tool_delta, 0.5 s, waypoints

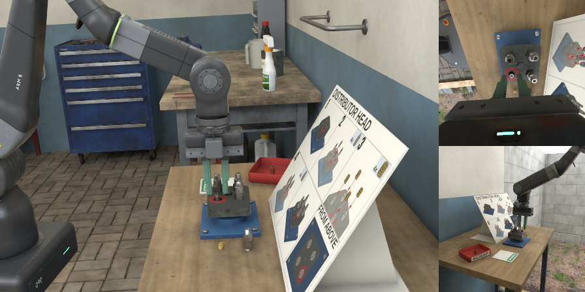R -25 386 901, 0 100 0, 100 0 1, 21. Base. Camera 475, -2 31 95, 100 5 0

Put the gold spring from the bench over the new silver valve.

R431501512 B500500500
